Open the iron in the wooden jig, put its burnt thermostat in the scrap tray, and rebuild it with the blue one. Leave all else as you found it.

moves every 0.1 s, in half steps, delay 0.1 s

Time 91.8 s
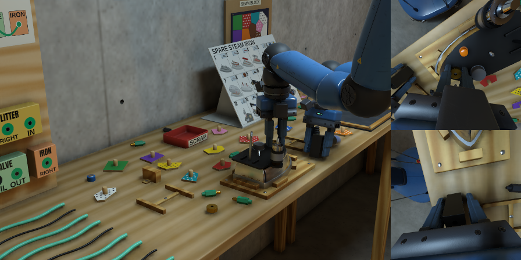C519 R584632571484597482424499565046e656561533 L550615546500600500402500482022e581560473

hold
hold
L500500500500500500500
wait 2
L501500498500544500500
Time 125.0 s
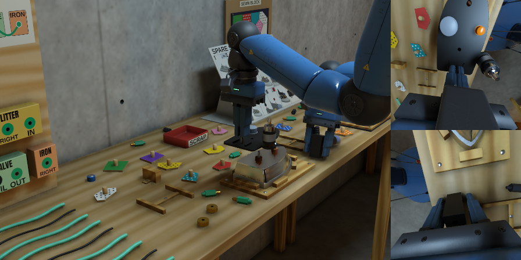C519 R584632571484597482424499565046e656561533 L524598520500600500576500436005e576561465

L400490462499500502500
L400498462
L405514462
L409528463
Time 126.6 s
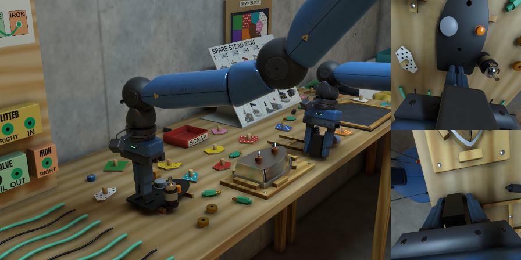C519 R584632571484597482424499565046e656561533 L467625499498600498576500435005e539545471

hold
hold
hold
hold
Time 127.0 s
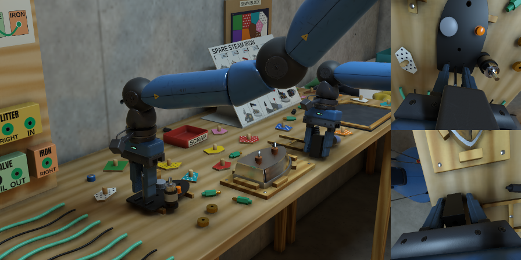C519 R584632571484597482424499565046e656561533 L467625500498600498576500435030e539545471

hold
R500488500 L500490500
R500474500 L501478498
R501454498 L501462498
R501438498 L500450500
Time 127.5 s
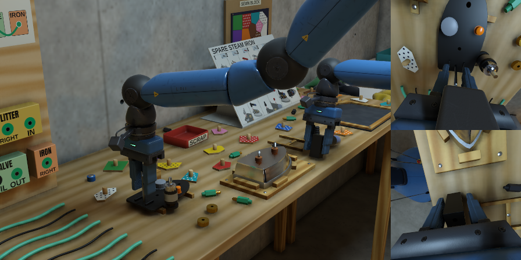C519 R584629571484597482424499565046e656561533 L467623500499600498576500435030e540545471

R500430500 L502442501
R498432499500496500500 L503444499
R492448494503482502500 L500458500
R483464489507464504540 L500474500
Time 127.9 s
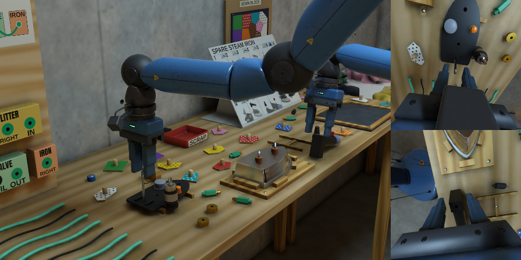C519 R584615571484597483423499564046e657561532 L467611499498600498576500435030e542547470

R473480479510442507540 L500488500
R466492472514424507540
R462498467518412509540
R459498468517406511540
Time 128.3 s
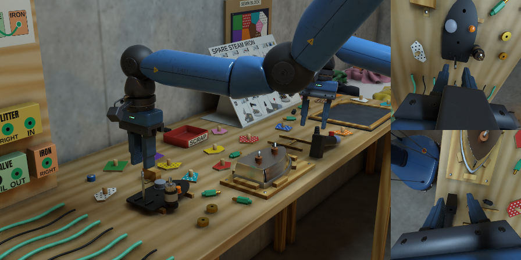C519 R579610567487598484404491527046e653560532 L467608500499600498576500435030e542547470

R459500468516404508537
R459500465514404507500
R459498465514404507500
R459500468514402507500
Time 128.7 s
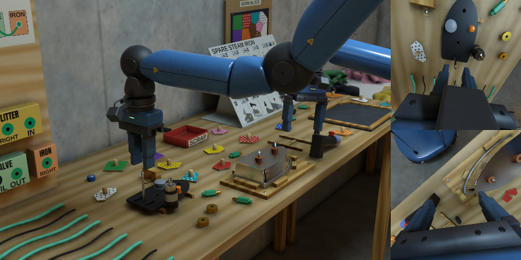C519 R570610559490599488412486455094e647559531 L467608499499600498576500435030e542547470

R459500468514402504500
R457498467512404503500
R457498467511404502500
R459498468509402501500
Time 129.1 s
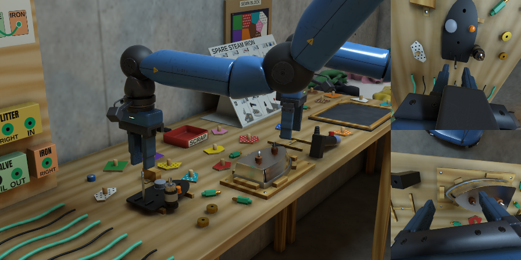C519 R560610552494600493466491406094e639556530 L467608500499600498576500435030e542547470

R459500468509402501500
R460500466509404501500
R464498468508412498500
R467498473507422497500
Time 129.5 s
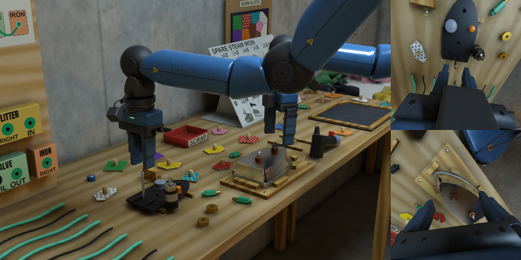C519 R551610545497600497539498408094e630552528 L467608500499600498576500435030e542547470

R476498482504444498500
R486500488501464498500
R494500494500482500500
hold
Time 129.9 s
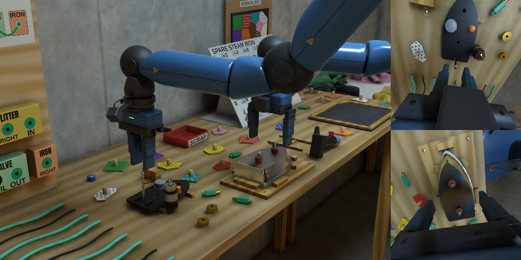C519 R545610540500600500575500434094e624548527 L467608499499600498576500435030e542547470

hold
hold
R500504500
R499512502
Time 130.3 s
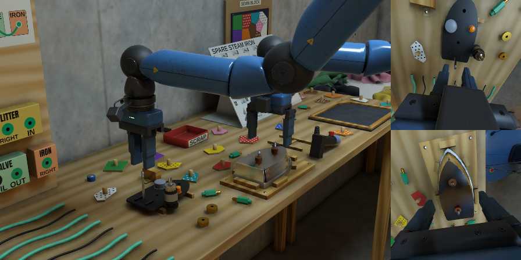C519 R545610540500600500577500436094e624548527 L467608500499600498576500435030e542547470

R499524502
R499534502
R500540500
R500538500
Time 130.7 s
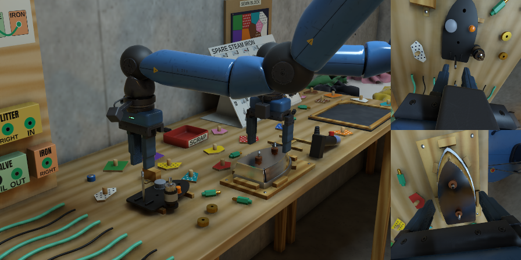C519 R545615540500600500577500436094e623548527 L467608499499600498576500435030e542547470

R501528498
R501518498
R500508500
hold
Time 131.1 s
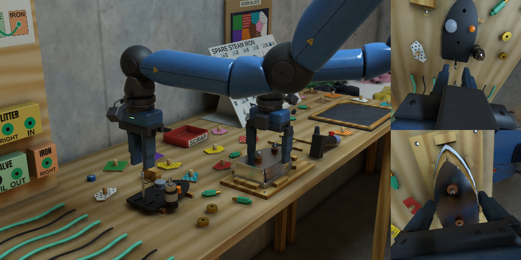C519 R545622540500600500577500436094e622547527 L467608500499600498576500435030e542547470

hold
R500500500500500500460
R500500500500500500460
R500498500500500500460
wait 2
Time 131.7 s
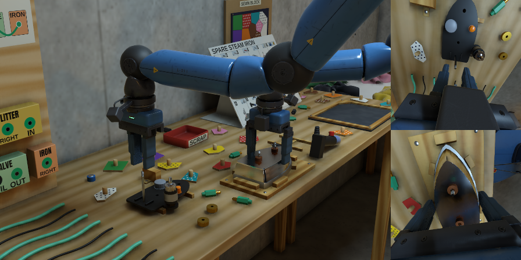C519 R545622540500600500577500436094e622547527 L467608500499600498576500435030e542547470

R501500498500500500490
R501500498500500500490
R500500500500500500490
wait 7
R500502500
hold
hold
R502492501
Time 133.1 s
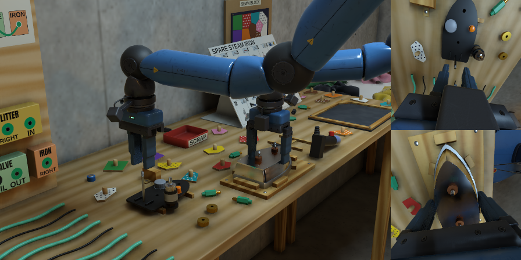C519 R545622540500600500577500436090e622547527 L467608499499600498576500435030e542547470

R502478501 L502500501500500500510
R500454500 L511498505
R501434498 L525498512
R501422498 L549500523
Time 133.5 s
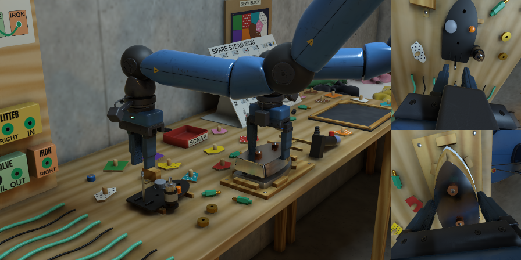C519 R545617541500600500576500436090e623548527 L468608500499600498576500435030e543547470

R503418499 L570502535
R506420506 L585502542
R511426512 L591502547501500498500
R525444527 L595504549
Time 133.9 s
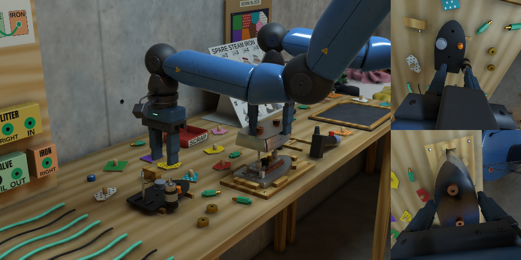C519 R545600541500600500577500436090e624548527 L482608507498600498576500435040e553553470

R540460544500502500500 L595504549
R556480560 L596502548
R567494569 L596502547501500498500
R571502574 L595502549
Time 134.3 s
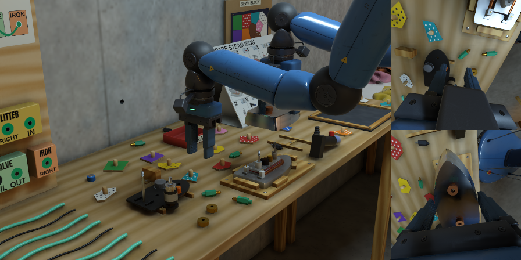C519 R554591550500600500576500435090e629551530 L503609518499600498576500435040e566558469

R571506574 L595502549
R566516571 L594502546
R560528565 L592504545501502498500
R554536556 L585502542
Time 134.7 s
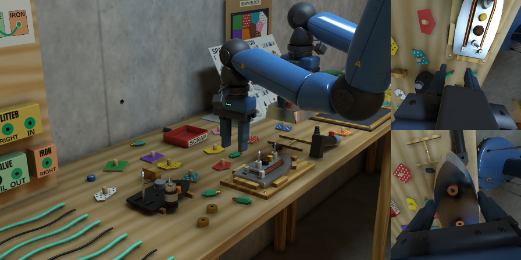C519 R569593566500600500576500435090e639555534 L524609528499600499576500435040e575561468

R545538547 L574502537501500498500
R533530534 L553502528
R520520521 L534502518
R508508510 L516500508
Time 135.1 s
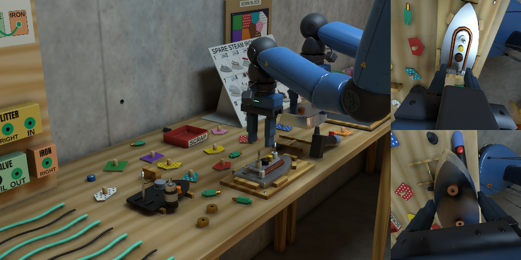C519 R579601576500600500576500435090e646558535 L540610536499600499576500435040e580561468

hold
R499498497
hold
hold
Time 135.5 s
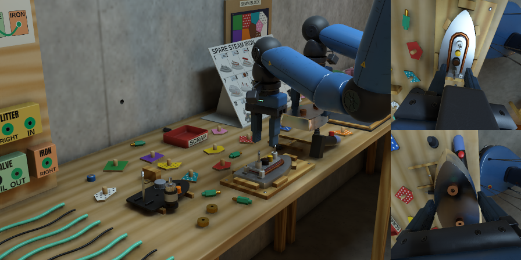C519 R580602578500600500576500435090e647558536 L542610537500600499576500435040e580561469

hold
L501508498500500500492
L499518497
R500498500 L501530496500498500500
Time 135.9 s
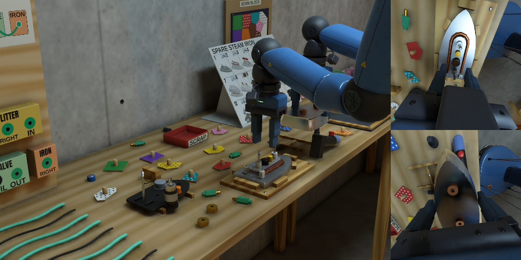C519 R580602578500600500576500435090e647558536 L542611537500600499576500435040e580561468

L499540497
L499544497
L500542500
L500532500
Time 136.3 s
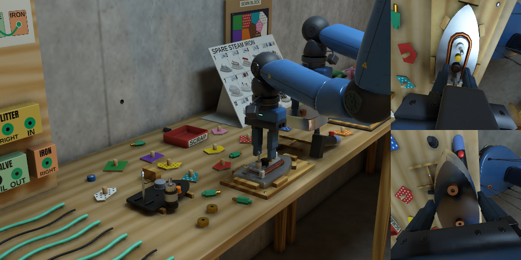C519 R580602578500600500576500435090e647558536 L542620537500600499577499436032e581562468

L500518500
hold
L501502498
L501500498503500499483
